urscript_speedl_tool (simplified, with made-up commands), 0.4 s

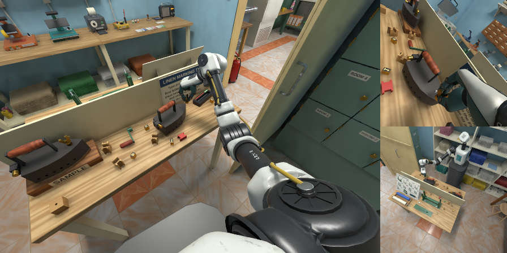R -11 459 591, -8 100 4, -97 -9 21, 3, tips 15 37 124, 24 55 125, 6 55 125, -10 42 56, -22 42 51. Base. Head -29 47. Camera 613, 1 75 66, 100 -1 0

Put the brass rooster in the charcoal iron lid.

speedl(in_tool([-0.009, 0.075, 0.054, 0.01, 0.07, -0.17]), a=5)
rq_move(255)
set_thumb([0.000, 0.000, 0.002])
set_index([0.000, 0.000, 0.000])
set_middle([0.000, -0.003, 0.000])
set_ring([0.001, 0.003, -0.002])
set_little([0.000, 0.000, 0.000])
set_base([0.000, 0.000, 0.000])
set_head([0.00, 0.00])
